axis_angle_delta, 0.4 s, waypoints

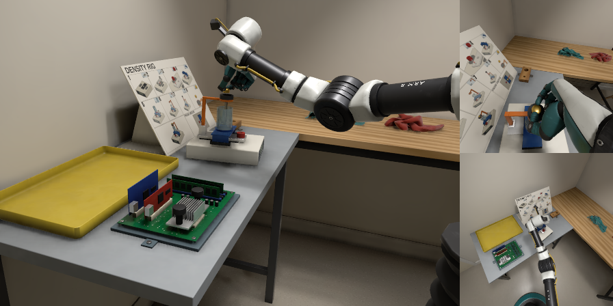R 419 -810 201, 41 -26 -88, -61 -79 -5, 9, tips 17 28 107, 18 59 109, 6 45 63, -10 43 56, -22 42 51. Base. Camera 543 307 396, -12 -94 -33, -99 11 4

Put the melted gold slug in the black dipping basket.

position: 0.0 0.1 -0.2; rotation: -0.87 0.48 -0.11 0.1; gripper: 0.7; thumb: -0.1 0.0 -0.2; index: 0.1 -0.4 -0.3; middle: 0.0 0.0 0.3; ring: 0.0 -0.1 0.2; little: 0.1 -0.1 0.2
